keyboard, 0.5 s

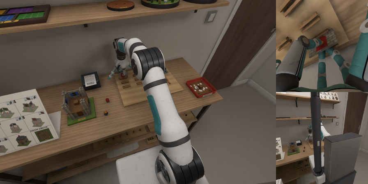R -117 645 745, -3 100 9, -33 -10 94, 15, tips 0 -16 147, 113 -36 129, 9 13 147, -9 12 147, -112 -37 129. Base. Head -18 49. Camera 717, 0 76 65, 100 0 0

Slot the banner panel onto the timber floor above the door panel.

> f1 x15 thumb 0 7 0 middle -5 -7 2 ring 4 -6 1
